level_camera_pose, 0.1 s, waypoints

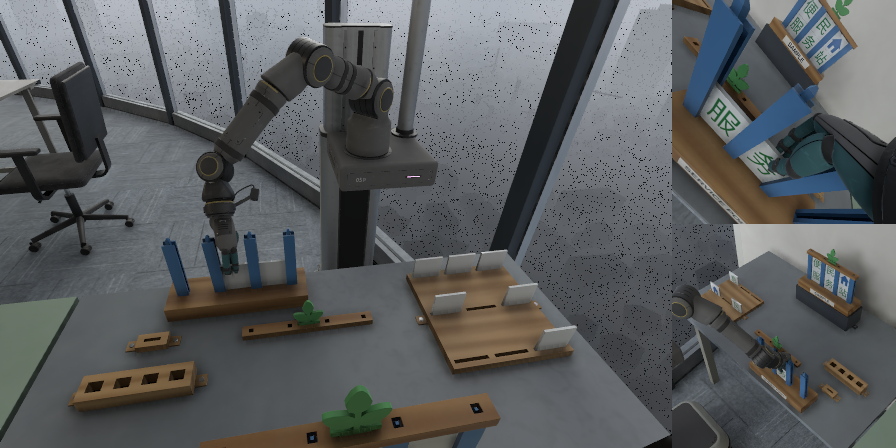R -216 524 585, -1 100 -2, 23 -2 -97, 4, tips 12 29 106, 17 46 105, 3 45 106. Base. Camera 625, 1 57 82, 100 -2 0
R446631396499600498523498403004t500500500i500500500m500500500 B500500500

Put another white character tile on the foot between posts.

R446626396499600498523498403011t500495499i500506500m500507500 B500501500
